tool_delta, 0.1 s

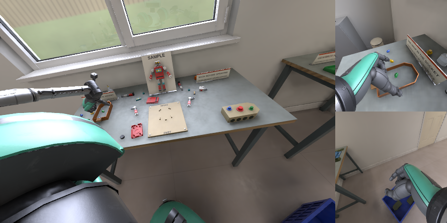R 636 270 -54, 41 72 56, 81 0 -59, 16, tips 15 25 124, 15 69 126, 7 43 74, -10 40 66, -21 39 60. L -494 399 525, -6 89 46, 99 0 14, 72, tips 15 12 123, 15 -106 124, 6 -44 74, -10 -40 66, -22 -39 60. Base. Head 40 34. Camera 463, -10 69 72, 99 14 0

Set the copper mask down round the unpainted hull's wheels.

R500500501t500500500i500500500m500500500r500500500l500500499 L499500503500500500500t500500500i500500500m500500500r500500500l500500500 B500500500
